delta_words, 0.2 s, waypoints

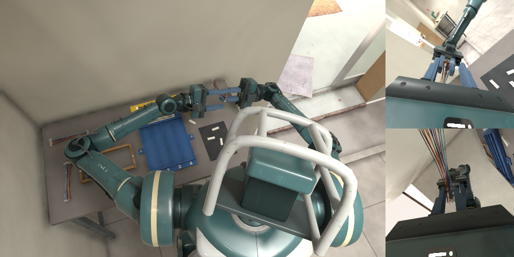R 121 867 593, -92 -29 -27, -13 86 -49, 21. L 108 852 564, 92 27 28, -9 85 -53, 46. Base. Camera 1812, 1 89 46, 100 -1 0

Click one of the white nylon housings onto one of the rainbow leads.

R right 0 tipaway 0 close 21 L left 20 down 3 near 17 tipaway 1 cw 2 tipleft 8 B500500500
